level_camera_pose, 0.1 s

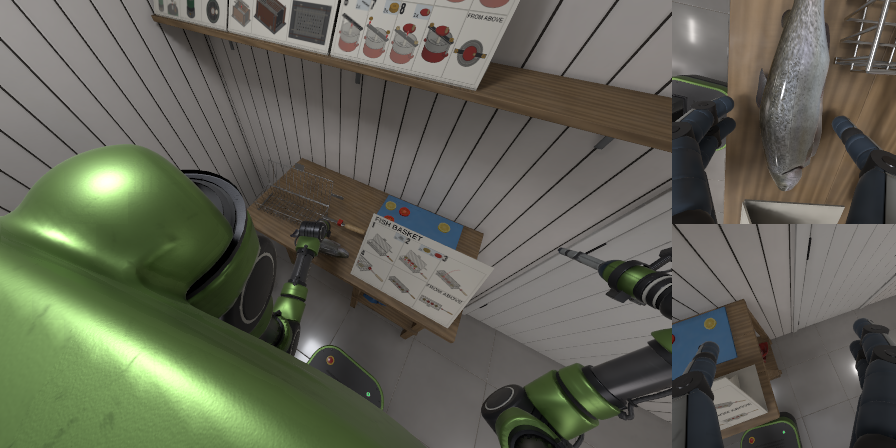R 613 490 206, 49 74 46, 68 0 -73, 126, tips 0 -75 146, 12 74 147, -12 74 147. L -72 866 508, -9 99 10, 45 -5 89, 97, tips 0 58 146, 12 -56 147, -12 -56 147. Base. Camera 1822, 0 82 57, 100 0 0
R653623302549574546568500427126t500500500i500500500m500500500 L482717377491599510545495589097t500500500i500500500m500500500 B500500500

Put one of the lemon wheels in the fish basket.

L482707377490599510545495589111t500508500i500493500m500493500
